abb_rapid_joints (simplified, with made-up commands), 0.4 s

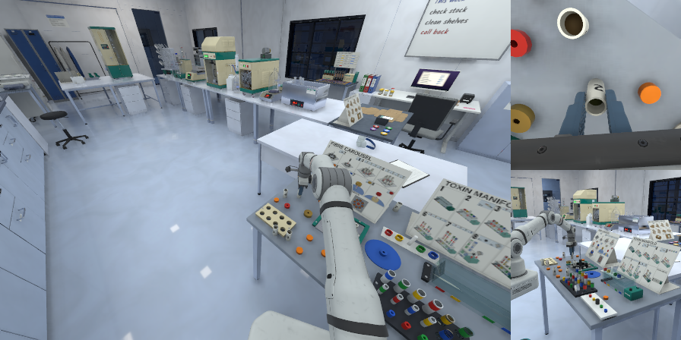R joints -10 64 53 0 63 -87, 771 126 50, 0 0 -100, 99 12 0, 22. Torso joints 480. Base. Camera 7 174 746, 77 22 -60, 28 -96 0
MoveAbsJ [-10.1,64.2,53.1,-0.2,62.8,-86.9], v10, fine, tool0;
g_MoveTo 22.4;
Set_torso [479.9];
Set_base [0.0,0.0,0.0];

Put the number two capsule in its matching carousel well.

MoveAbsJ [-8.9,57.6,59.4,-0.2,63.3,-89.1], v150, fine, tool0;
g_MoveTo 16.4;
